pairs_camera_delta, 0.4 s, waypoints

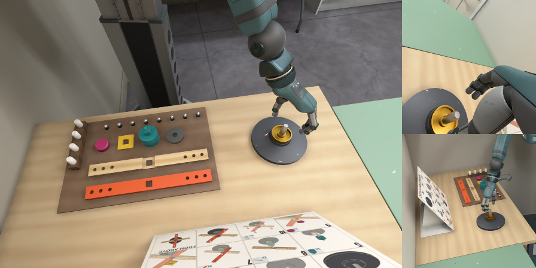R 244 -39 585, 5 53 85, 79 50 -35, 69, tips 15 5 124, 21 88 126, 4 89 126. Base. Camera 605, -5 -51 -86

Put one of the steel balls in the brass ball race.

position x=+0 y=-2 z=-4 rotation rx=+0.1 ry=-0.2 rz=+0.1 grip=-1 thumb thumb_x=+0 thumb_y=-4 thumb_z=+0 index index_x=-2 index_y=+5 index_z=+0 middle middle_x=+0 middle_y=-12 middle_z=-4 | base forward=+0 left=+0 turn_left=+0.0
